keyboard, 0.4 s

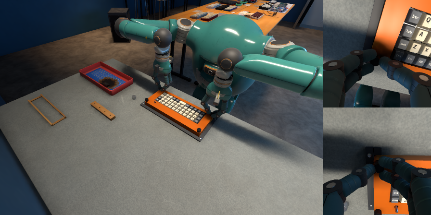R 6 457 624, -1 100 0, 81 1 -58, 4, tips 0 -11 145, 12 10 146, -12 10 146. L 217 457 449, 0 100 0, -90 0 44, 5, tips 0 11 145, 12 -9 146, -12 -12 146. Base. Camera 501, 1 69 72, 100 -1 0

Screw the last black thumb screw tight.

R> d3 w2 e46 x4 thumb 0 1 -1 L> d2 w1 e47 x5
